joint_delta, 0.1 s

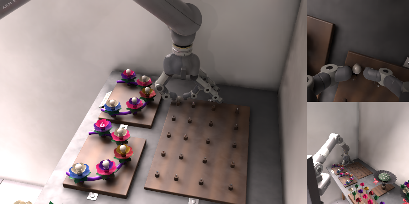R joints 9 58 6 74 -22 57 14, 726 -66 823, 0 0 -100, 86 -51 0, 19, tips 0 -23 158, 30 124 157, 0 20 160, -30 125 157. Torso joints 776. Base. Camera 125 -850 1565, 43 67 -61, 84 -54 0

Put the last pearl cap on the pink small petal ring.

R500500500500500499501498t500503500i500500500m500498500r500499500 B500500500
